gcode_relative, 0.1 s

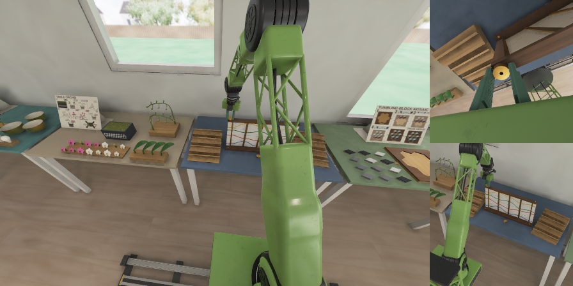R 859 192 1011, 0 0 -100, -22 -98 0, 29. Base. Camera 21 204 1588, 71 8 -70, 11 -99 0

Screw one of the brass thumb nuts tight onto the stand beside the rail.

G91 G1 X0.0 Y0.0 Z0.0 A0.0 B0.0 C0.0 S19.2
